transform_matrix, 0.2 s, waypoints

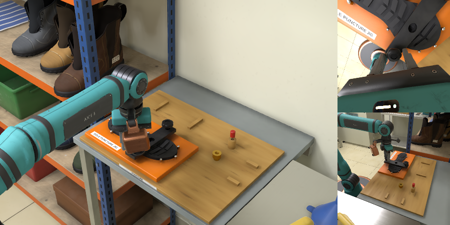R 434 124 84, 0 0 -100, 85 -52 0, 48. Camera -135 -809 981, 49 65 -58, 79 -61 -1
matrix: 0.520 0.854 0.000 0.434 0.854 -0.520 0.001 0.124 0.001 -0.001 -1.000 0.084; gripper: 0.048

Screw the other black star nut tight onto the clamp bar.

matrix: -0.095 0.995 0.002 0.435 0.995 0.095 0.003 0.124 0.003 0.002 -1.000 0.084
